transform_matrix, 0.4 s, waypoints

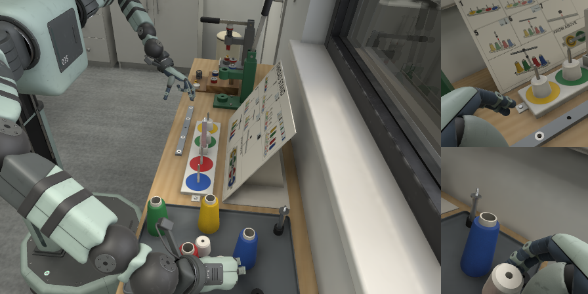R 575 -447 850, 2 51 -86, 99 7 7, 30, tips 12 18 104, 20 61 105, 6 61 105, -8 35 48. L 381 222 840, 6 -50 -86, -100 1 -7, 81, tips 13 11 103, 20 -89 104, 5 -89 105, -8 -34 56. Base. Camera 558 -787 1430, -1 78 -62, 100 6 7
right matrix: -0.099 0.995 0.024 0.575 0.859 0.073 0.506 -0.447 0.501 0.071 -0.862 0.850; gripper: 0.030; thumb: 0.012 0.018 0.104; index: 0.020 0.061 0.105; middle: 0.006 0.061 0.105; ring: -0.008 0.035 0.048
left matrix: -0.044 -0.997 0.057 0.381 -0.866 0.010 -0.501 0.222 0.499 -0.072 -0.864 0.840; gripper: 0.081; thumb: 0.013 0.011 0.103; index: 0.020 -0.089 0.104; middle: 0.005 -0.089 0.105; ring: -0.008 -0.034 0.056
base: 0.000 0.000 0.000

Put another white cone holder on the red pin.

right matrix: -0.032 0.998 0.063 0.561 0.864 -0.005 0.504 -0.378 0.503 0.070 -0.862 0.920; gripper: 0.016; thumb: 0.014 0.034 0.100; index: 0.019 0.053 0.104; middle: 0.005 0.053 0.103; ring: -0.009 0.036 0.047
left matrix: -0.044 -0.997 0.057 0.381 -0.865 0.009 -0.501 0.222 0.500 -0.071 -0.863 0.840; thumb: 0.013 0.010 0.103; ring: -0.008 -0.033 0.056
